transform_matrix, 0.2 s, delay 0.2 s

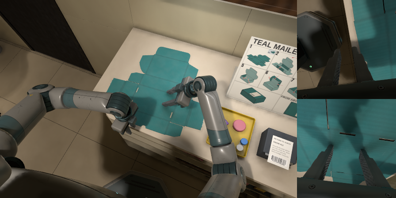R 588 -83 19, 6 58 -81, -100 9 0, 60. L 394 44 28, -1 0 -100, 98 -20 -1, 26. Base. Camera 145 -192 934, 41 19 -89, 27 -96 -9
right matrix: -0.075 -0.996 0.056 0.588 -0.806 0.094 0.584 -0.083 -0.587 -0.001 -0.810 0.019; gripper: 0.060
left matrix: 0.199 0.980 -0.012 0.394 0.980 -0.199 0.001 0.044 -0.002 -0.012 -1.000 0.028; gripper: 0.026
base: 0.000 0.000 0.000

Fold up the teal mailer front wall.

right matrix: -0.076 -0.995 0.056 0.588 -0.813 0.095 0.575 -0.082 -0.577 -0.002 -0.817 0.009
left matrix: 0.199 0.980 -0.013 0.398 0.980 -0.199 0.001 0.044 -0.001 -0.013 -1.000 0.010
